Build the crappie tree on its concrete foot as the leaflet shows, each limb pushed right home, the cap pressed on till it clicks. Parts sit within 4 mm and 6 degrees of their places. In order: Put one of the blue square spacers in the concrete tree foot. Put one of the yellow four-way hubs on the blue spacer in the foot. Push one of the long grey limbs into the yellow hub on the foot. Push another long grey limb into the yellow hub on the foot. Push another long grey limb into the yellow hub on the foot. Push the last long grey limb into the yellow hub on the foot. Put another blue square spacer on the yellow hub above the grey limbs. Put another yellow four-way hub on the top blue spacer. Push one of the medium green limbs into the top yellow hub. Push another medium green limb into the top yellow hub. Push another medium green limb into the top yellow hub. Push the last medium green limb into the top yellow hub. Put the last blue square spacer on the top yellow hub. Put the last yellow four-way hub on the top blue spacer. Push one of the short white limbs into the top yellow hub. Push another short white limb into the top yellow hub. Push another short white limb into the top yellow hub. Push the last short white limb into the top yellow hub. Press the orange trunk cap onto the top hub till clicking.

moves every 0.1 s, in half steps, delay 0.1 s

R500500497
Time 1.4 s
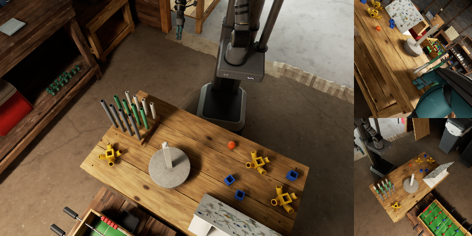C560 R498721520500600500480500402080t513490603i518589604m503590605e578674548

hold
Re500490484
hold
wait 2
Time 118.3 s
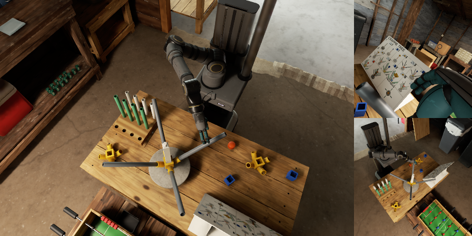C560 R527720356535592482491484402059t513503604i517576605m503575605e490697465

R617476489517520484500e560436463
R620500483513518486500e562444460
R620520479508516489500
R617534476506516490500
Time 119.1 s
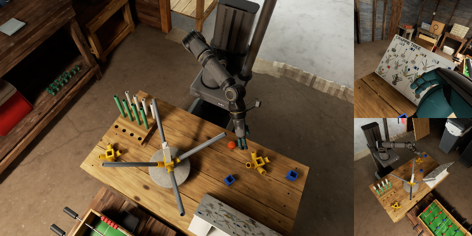C560 R570724349545588485469500405059t513503604i517576605m503575605e513679451

R599570477499512494500
R597574478497512495500
R595578478496512493500
R594582481496512493500
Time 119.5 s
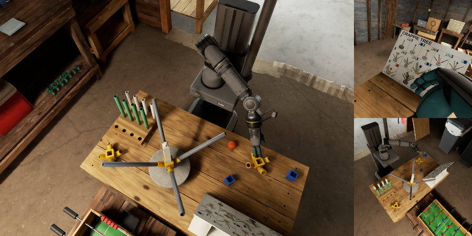C560 R588737345547586481462501408059t513503604i517576605m503575605e526677441

R591584483496510493500
R588588482494510494500
R586590483494510494500
R585594486494510494500
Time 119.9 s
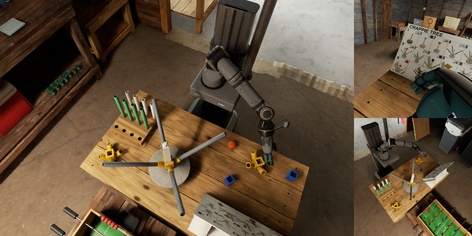C560 R604752341549584476456500410059t513503604i517576605m503575605e538682429

R585596489494510492500
R583596490495510491500
R578594492494510489500
R570590494494508492500
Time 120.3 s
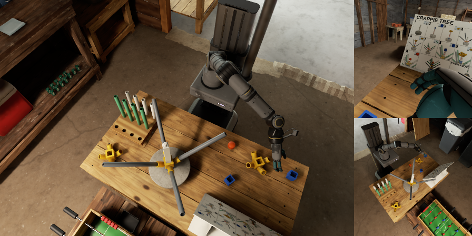C560 R620768338552580471450500413059t513503604i517576605m503575605e549694418

R555576497494506494500
R543558500495506496500
R522534499498504496500
R509516500
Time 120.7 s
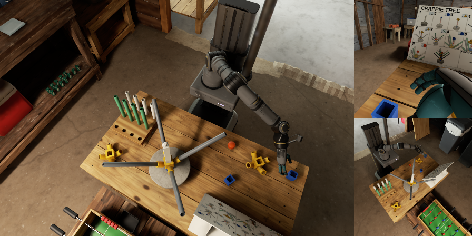C560 R630781337553577466446500416059t513503604i517576605m503575605e559706413

R500504500499500498500
hold
hold
hold
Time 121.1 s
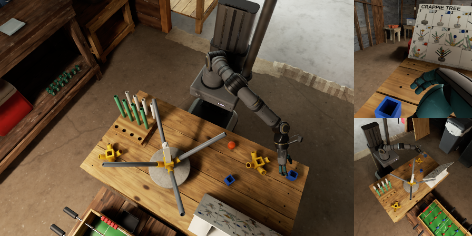C560 R631782337554577466446500416059t513503604i517576605m503575605e561708413

hold
hold
hold
R496498500
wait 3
R512514493
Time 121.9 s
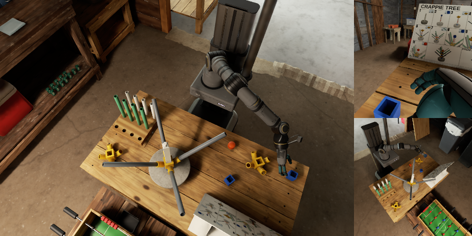C560 R631782337554577466446500416059t513503604i517576605m503575605e560708413

R525528487
R533540482
R531540481
R527538483
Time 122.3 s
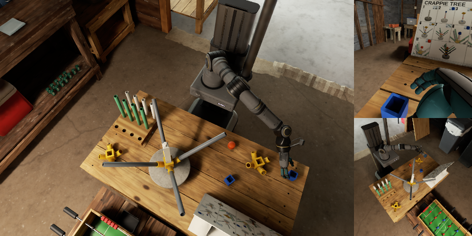C560 R635787335554577466446500416059t513503604i517576605m503575605e564713412

R524534485
R515522490
hold
hold
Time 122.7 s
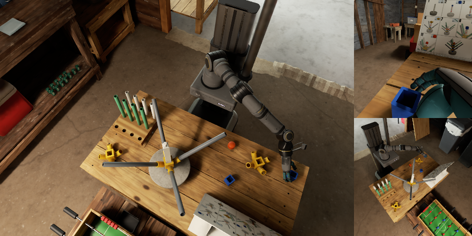C560 R639793332554577466446500416059t513503604i517576605m503575605e569722412

hold
Rt501509500i500494500m500494500
R500498500t502514501i501492501m500494501
hold
Rt501511500i501493500m500495501
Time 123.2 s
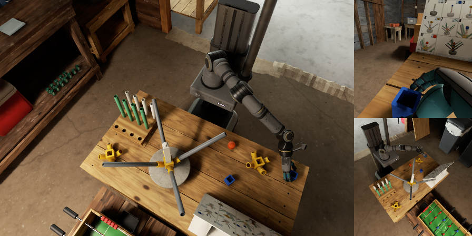C560 R639793332554577466446500416049t514510605i518571605m503571605e570722412

Ri500493500m500494500
Ri500493500m500494500
Rt501505500i499493500m500494500
Rt500506499i499493499m500493499
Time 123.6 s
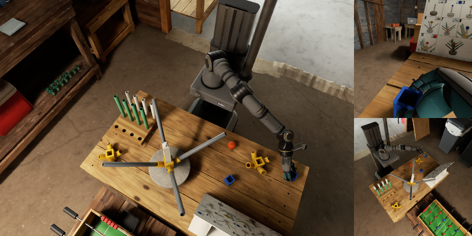C560 R639793332554577466446500416035t515518605i518565606m503566606e570722412

Rt500508499m500493499
Rm500495499
hold
hold
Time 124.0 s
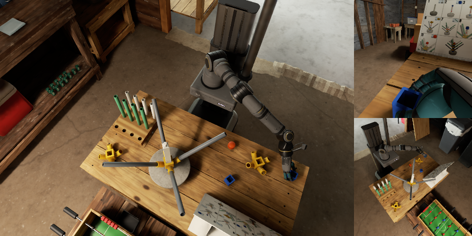C560 R639793332554577466446500416034t515516605i518563606m503563606e570722412

R498482501
R498464501
R498454501
R497456499
R498472501
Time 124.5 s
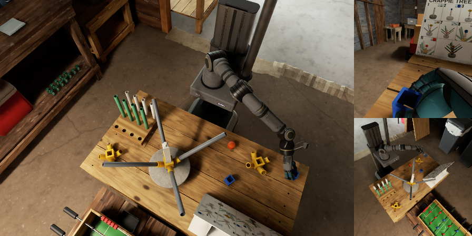C560 R639788332554577466446500416034t515516605i518563606m503563606e569719412

hold
hold
hold
R478480496507502496500
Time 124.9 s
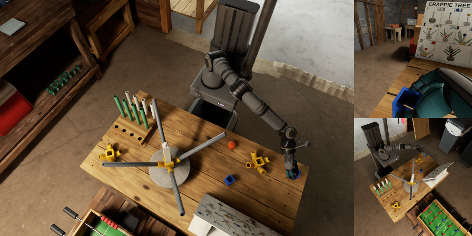C560 R639785332554577466446500416034t515516605i518563606m503563606e568717412

R455462492512508493500
R429440490518512488500
R416430491520516487500e424448498
R405422492520516487500
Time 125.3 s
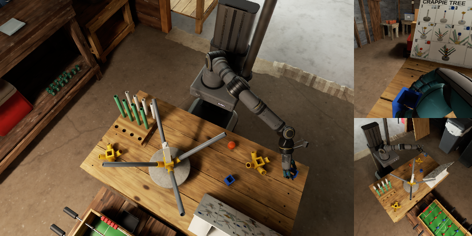C560 R633780331556577468443507418034t515516605i518563606m503563606e562712412

R399422493518516488500
R398420496515516490500
R397422499511516492500
R396422501510516493500
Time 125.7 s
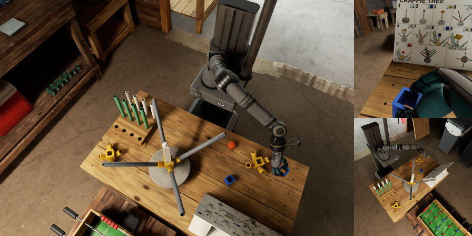C560 R616766330559575471436521426034t515516605i518563606m503563606e547701414

R394424502508514494500
R393424503506514494500
R393426503503514496500
R394426505501514497500
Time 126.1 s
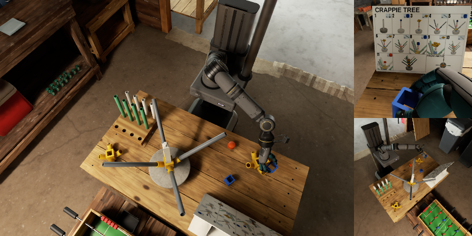C560 R597752331559574469431527433034t515516605i518563606m503563606e535692421

R393428508501512497500
R391430509500512500500
R391432509498512501500
R391432509496514502500
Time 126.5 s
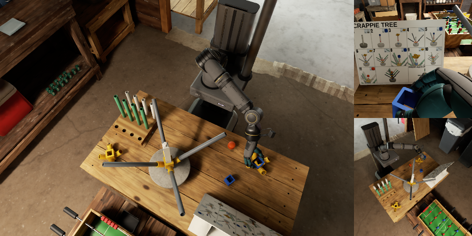C560 R581741331558573464426528438034t515516605i518563606m503563606e526685430

R392434510496512502500
R390436511495512503500
R389438512495512503500
R388440510493512504500
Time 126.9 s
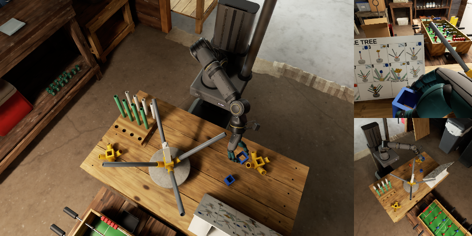C560 R561729333554573459422526444034t515516605i518563606m503563606e520680441

R388442510494512506500
R386442511494512506500
R385444514494514506500
R385448514493514508500
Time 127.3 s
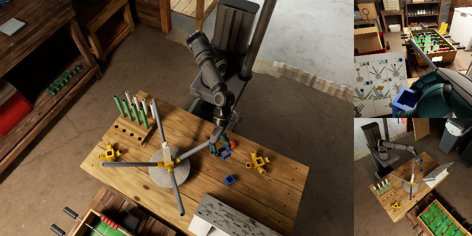C560 R539717335548573451416521449034t515516605i518563606m503563606e516677449

R384452512494514510500
R384456512494512510500
R381460511495512512500
R380464512495514512500
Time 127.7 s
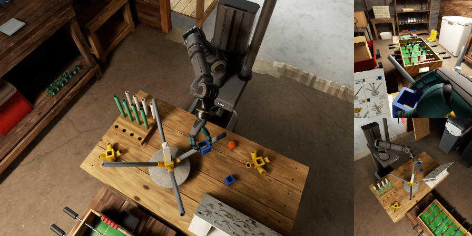C560 R518708338540573445411515456034t515516605i518563606m503563606e513677455

R379470511496516514500
R380478510499516514500
R387484509501514515500
R404492506502512512500
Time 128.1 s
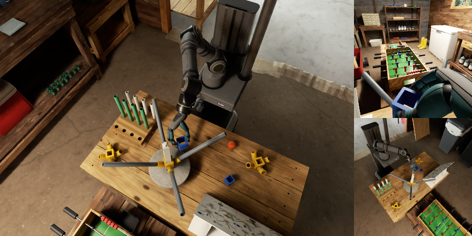C560 R496702340529575440407506464034t515516605i518563606m503563606e510678457

R428498505503510510500
R458500502
R480502501502504504500
hold
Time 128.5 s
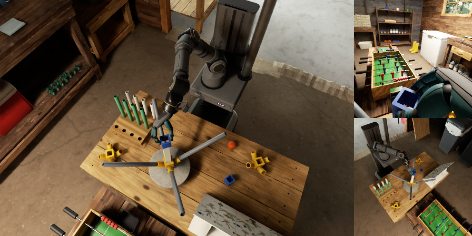C560 R481702341520577440405501470034t515516605i518563606m503563606e507680456

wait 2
R500498500
hold
R501500502
R502506504
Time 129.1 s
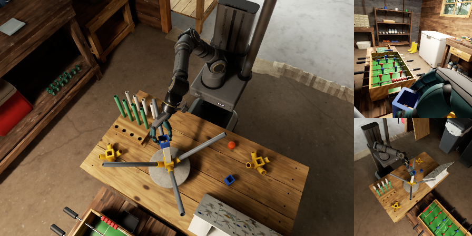C560 R481702341519578440405500470034t515516605i518563606m503563606e507680456

R502514504
R500522504
R499528503
R500528500
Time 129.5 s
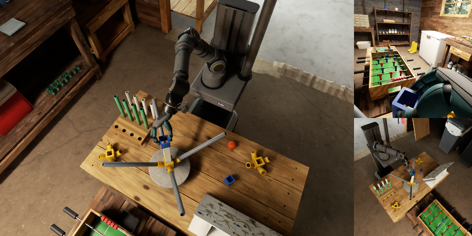C560 R481704342519578440405500470034t515516605i518563606m503563606e507680457

R500530500
R500532500
R498540501
R498550501
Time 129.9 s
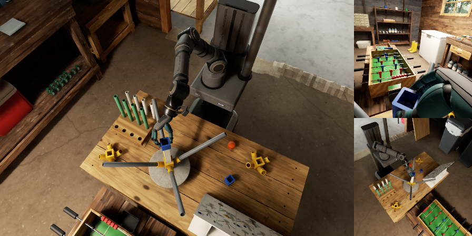C560 R481710342519578440405500470034t515516605i518563606m503563606e507680457

R498570501
R500588500
R500600500
R500602500
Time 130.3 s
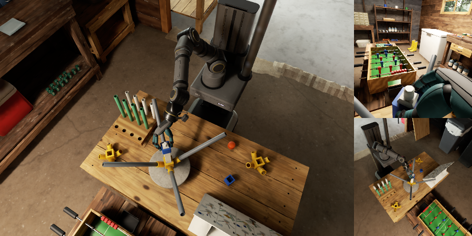C560 R481721342519577440404500470034t515516605i518563606m503563606e506681457

R500604500
R500602500
R500594500
R500584500
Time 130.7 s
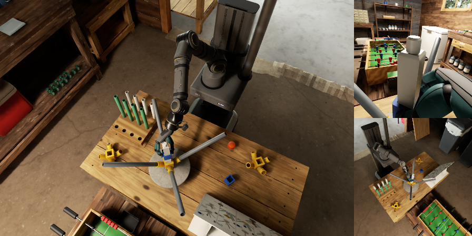C560 R481740342519577440405500470034t514516605i518563606m503563606e505683454

R500564500
R500544500
R502522499
hold
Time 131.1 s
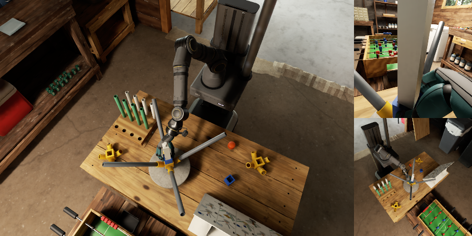C560 R481753342519577440405501470034t514516605i518563606m503563606e504686451

hold
R500500500
hold
Rt498494500i500507500m500506500
Rt497486499i500509500m500507500
Ri499509500m500507500
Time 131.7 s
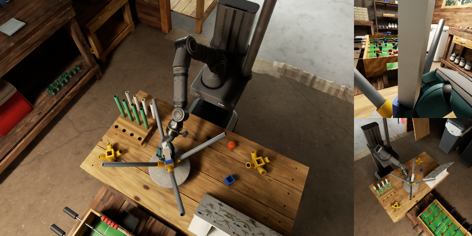C560 R481754342519577440405500470038t514514605i518566606m503565606e503686450

Rt498486499i500508500m500507500
Rt499496499i500504499m500505499
Rt500501500i501501500
Rt500504500m501501499
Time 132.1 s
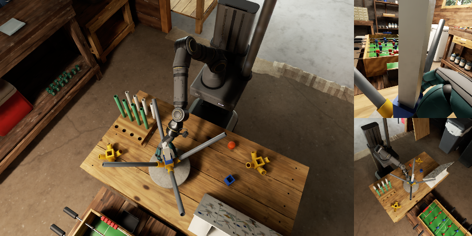C560 R481754341519578440405500470060t511501604i517574606m503572606e503686450

Rt500504500i500499500
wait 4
R494480514
R489462531
R488446545500498500500
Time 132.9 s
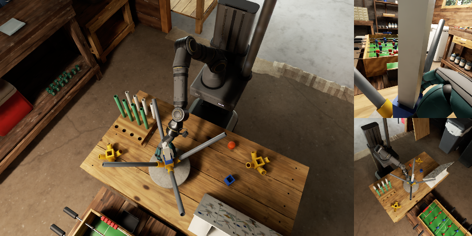C560 R481753342519578440405500470055t512506604i517573605m504573605e504685451

R493442554501492497500e521464559
R505442565506482494500e509472579
R521444577510470493500e488492600
R544452581509460491500
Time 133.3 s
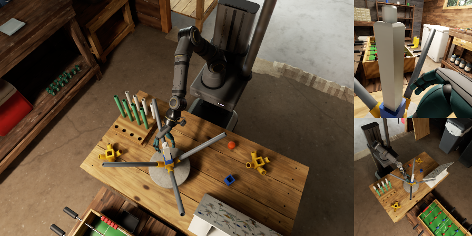C560 R480744350521578440405501468055t512506604i517573605m504573605e507679461

R560462579507456492500
R576474570505454493500
R589488561503454494500
R600502551503452494500
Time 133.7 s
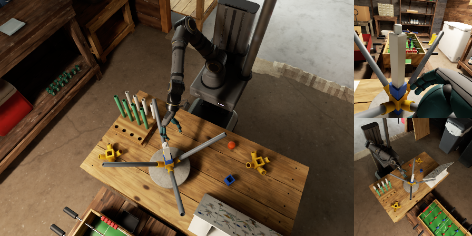C560 R490736366539579453417508445055t512506604i517573605m504573605e503682480

R609514542502454495500
R615526532502454495500e470542521
R619534523500456496500e471534502
R620540513500456496500e473528483
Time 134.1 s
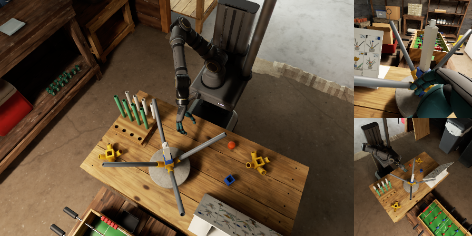C560 R507738373551579465433510426055t512506604i517573605m504573605e497690489

R618544505498456496500e473522467
R618548496497458495500
R617550489496460497500
R615552481496462497500
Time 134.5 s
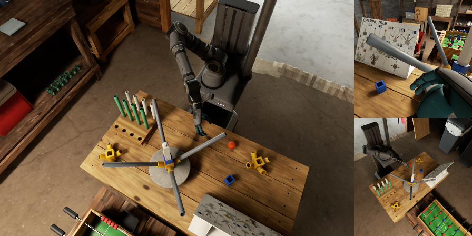C560 R529745376560577479455511411055t512506604i517573605m504573605e493694484

R611552474495462498500
R609554466495464498500e500510391
R607556458495464498500e509516382
R603556451493464499500e513532377
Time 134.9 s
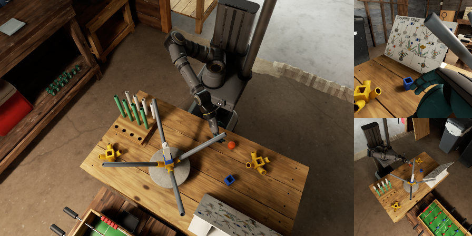C560 R552756372565576494481509402055t512506604i517573605m504573605e490696467

R599556444493464499500e514554374
R595556435493466499500
R591556428493466499500
R581554422493468499500
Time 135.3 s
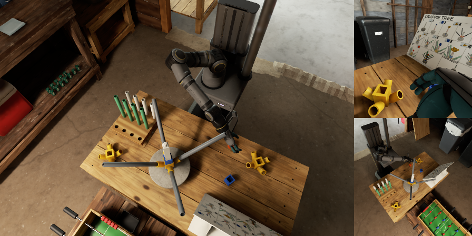C560 R571766362565576506504505400055t512506604i517573605m504573605e492705444

R571548421494470501500
R555540429494476501500
R538530443494482501500
R520518465
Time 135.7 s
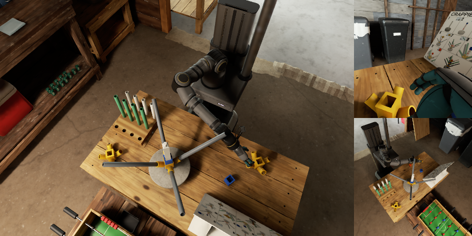C560 R584775349563576516523501403055t512506604i517573605m504573605e499725427

hold
hold
R497498499500500500500
hold
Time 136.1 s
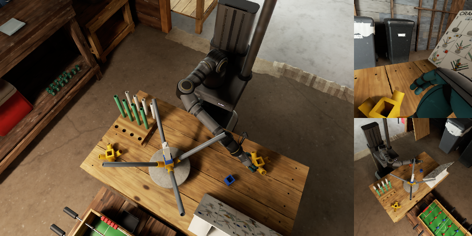C560 R587777344562577517527500404055t512506604i517573605m504573605e502730423

hold
R510514506
R524530510
R533542514
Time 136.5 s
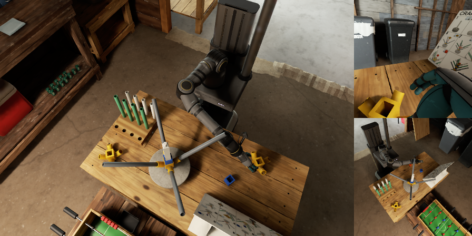C560 R587778344562577518528500404055t512506604i517573605m504573605e502730423

R534544513
R532540513
R528536510
R517524507
